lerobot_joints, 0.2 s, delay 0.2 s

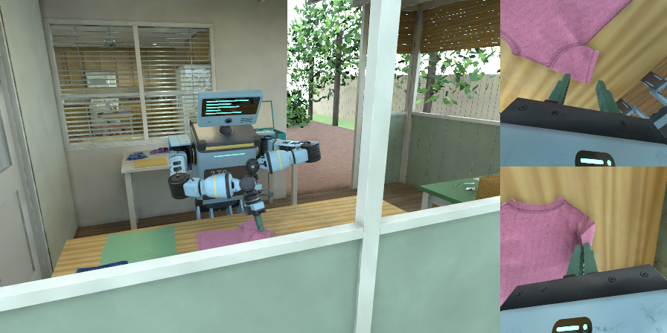R joints 103 13 -80 83 -116 79 154, 590 8 901, 30 16 -94, 95 6 31, 4. L joints 121 26 -102 133 81 -74 43, 327 48 907, 6 -13 -99, -90 -43 0, 49. Torso joints 414. Base. Camera 1818 -474 1547, -91 32 -26, 34 94 -2
{"right_j1.pos": 103.1, "right_j2.pos": 13.1, "right_j3.pos": -80.3, "right_j4.pos": 82.6, "right_j5.pos": -116.1, "right_j6.pos": 79.5, "right_j7.pos": 153.7, "right_grip.pos": 4, "left_j1.pos": 121.3, "left_j2.pos": 26.2, "left_j3.pos": -101.9, "left_j4.pos": 133.2, "left_j5.pos": 81.2, "left_j6.pos": -73.8, "left_j7.pos": 43.4, "left_grip.pos": 44, "t1.pos": 413.6, "forward.pos": 0.0, "left.pos": 0.0, "turn_left.pos": 0.0}

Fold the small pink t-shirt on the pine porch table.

{"right_j1.pos": 100.7, "right_j2.pos": 16.0, "right_j3.pos": -81.4, "right_j4.pos": 90.8, "right_j5.pos": -117.5, "right_j6.pos": 78.0, "right_j7.pos": 152.0, "right_grip.pos": 3, "left_j1.pos": 121.3, "left_j2.pos": 26.2, "left_j3.pos": -101.9, "left_j4.pos": 133.2, "left_j5.pos": 81.2, "left_j6.pos": -73.8, "left_j7.pos": 43.4, "left_grip.pos": 44, "t1.pos": 413.6, "forward.pos": 0.0, "left.pos": 0.0, "turn_left.pos": 0.0}
